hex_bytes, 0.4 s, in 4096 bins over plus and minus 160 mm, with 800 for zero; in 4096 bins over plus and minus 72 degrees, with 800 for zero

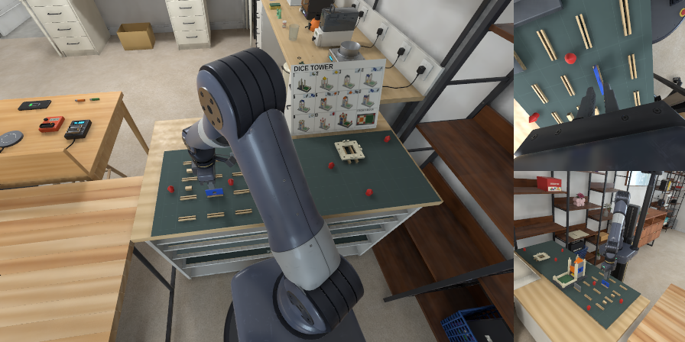R -157 654 434, 0 100 -1, 13 -1 -99, 18. Base. Camera 747, 0 80 60, 100 0 0

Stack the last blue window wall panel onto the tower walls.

8007F88DF800800800D68800800800
